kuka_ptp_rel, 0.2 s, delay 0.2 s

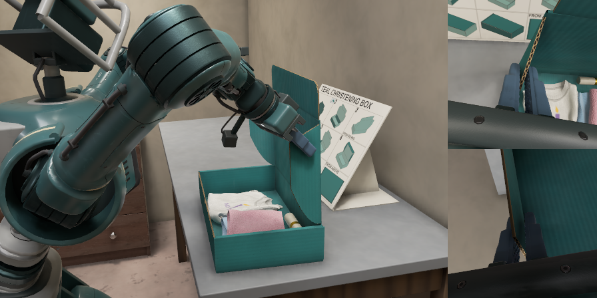R joints 143 39 -122 123 -99 59 78, 480 -124 249, 70 10 -71, -15 99 -1, 8. L joints 142 64 -124 116 91 -61 37, 501 269 252, 63 -15 -76, -24 -97 -1, 8. Torso joints 270. Base. Camera 148 -862 497, 22 93 -29, 97 -24 -4

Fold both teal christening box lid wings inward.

R: PTP_REL {A1 -0.23, A2 -5.32, A3 0.57, A4 -2.52, A5 1.76, A6 4.43, A7 7.49}
R: GRIP(9.0)
L: PTP_REL {A1 0.32, A2 -4.70, A3 -0.55, A4 0.32, A5 -2.47, A6 -3.55, A7 11.64}
L: GRIP(9.0)
